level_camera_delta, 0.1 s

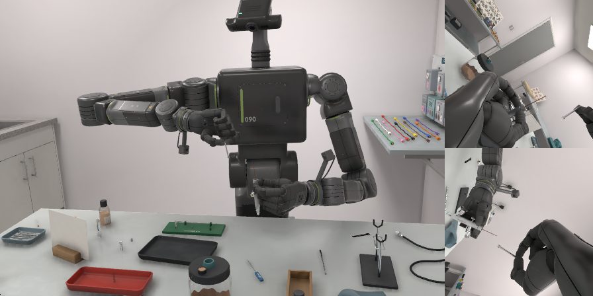R 1 228 967, 26 24 -93, 96 -11 24, 0, tips 17 39 106, 19 51 108, 7 45 63, -10 42 56, -22 42 51. L 58 329 939, -96 -18 22, 23 -1 97, 0, tips 18 -35 106, 19 -54 108, 7 -45 63, -10 -43 56, -22 -42 51. Base. Camera 502, -1 24 97, 100 4 0

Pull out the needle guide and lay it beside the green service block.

R479505512510502502500t500505498i501496497m500500500r500499501l500500500 L500500500500500500500t503480489i505521482m500500500r500501501l501500500
